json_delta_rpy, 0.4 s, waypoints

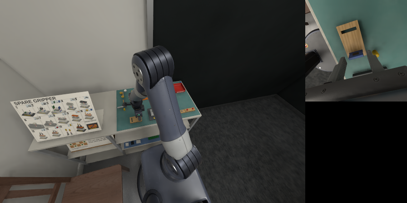R 419 155 54, 0 0 -100, 100 -1 0, 50. Base. Head -13 52. Camera 14 152 732, 60 -15 -79, -23 -97 1

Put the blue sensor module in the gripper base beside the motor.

{"arm": {"position": {"x": 0.4, "y": 0.4, "z": -11.5}}, "base": {"forward": 0.1, "left": 0.2, "turn_left": 0.0}}
